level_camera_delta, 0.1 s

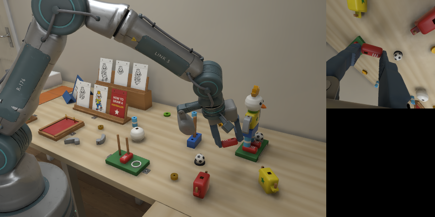R 168 456 703, 24 93 27, -97 25 0, 49. Camera 1329, -1 43 90, 100 3 0

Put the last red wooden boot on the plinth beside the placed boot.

R446491502492486502491
